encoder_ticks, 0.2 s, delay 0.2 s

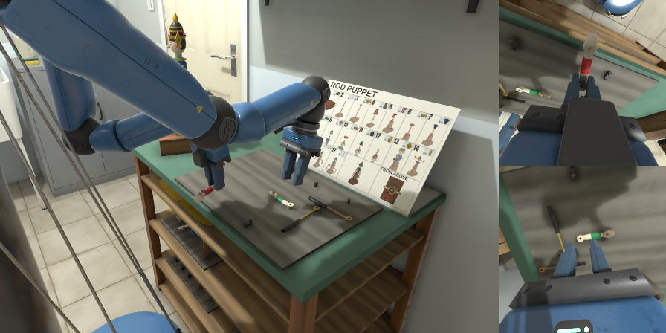R joints -25 41 56 2 -110 6, 556 19 96, -23 -7 -97, -33 94 1, 29. L joints -25 -8 121 -7 -107 -129, 374 106 69, 13 7 -99, -47 88 0, 16. Torso joints 673. Base. Camera 190 -667 520, 30 84 -45, 94 -34 0
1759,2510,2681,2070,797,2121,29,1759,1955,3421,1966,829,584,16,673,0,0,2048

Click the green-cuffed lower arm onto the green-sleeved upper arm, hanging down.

1742,2478,2735,2026,809,1928,29,1759,1955,3421,1966,829,583,0,673,0,0,2048
